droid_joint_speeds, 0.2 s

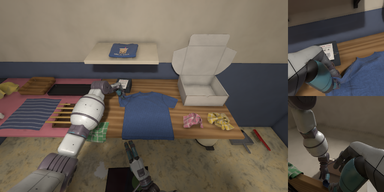R joints 22 24 -66 87 -131 -64 143, 501 87 787, 90 43 -9, 8 4 100, 44, tips 21 26 153, 30 90 155, 6 90 154. L joints 50 15 -16 71 33 -57 16, 888 156 825, 6 -38 -92, -100 -3 -5, 0, tips 18 -46 154, 31 -61 154, 6 -63 153. Torso joints 525. Base. Head 0 43. Camera 165 0 1505, 73 0 -68, 0 -100 0

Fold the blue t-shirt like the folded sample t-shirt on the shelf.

[0.00, 0.00, 0.01, -0.01, 0.00, 0.01, 0.01, 0.64, 0.000, 0.000, 0.000, 0.000, 0.000, 0.000, 0.000, 0.000, 0.000, 0.01, 0.00, 0.00, -0.02, 0.00, 0.01, -0.01, 1.00, 0.000, 0.000, 0.000, 0.000, 0.000, 0.000, 0.000, 0.000, 0.000, -0.001, -0.002, 0.000, 0.00, 0.00, 0.00]
